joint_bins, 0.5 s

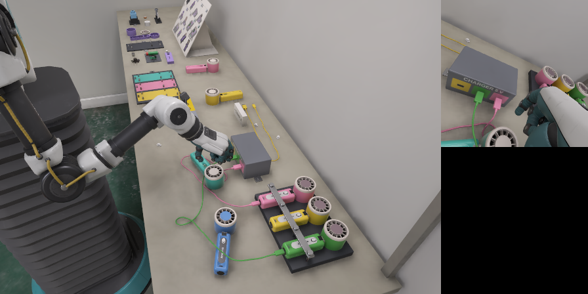R joints 1 17 113 0 -79 37, 444 -335 102, 5 9 -99, 87 -50 0, 46, tips 15 5 122, 15 88 123, 6 43 74, -10 41 66, -21 40 59. Torso joints 410. Base. Camera 106 -903 729, 40 64 -66, 85 -52 1

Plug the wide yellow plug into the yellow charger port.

142 133 118 134 124 127 106 128 133 124 128 122 120 128 128 128 128 128 128 128 127 128 128 128 128 128
